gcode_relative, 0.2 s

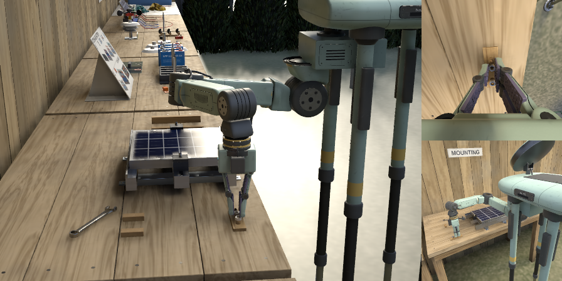R 483 414 34, 0 0 -100, -100 7 0, 11. Base. Camera 653 1662 599, -8 -95 -31, -100 9 -1

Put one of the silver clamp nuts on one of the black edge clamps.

G91 G1 X0.1 Y-0.2 Z23.1 A0.0 B0.0 C0.0 S0.5
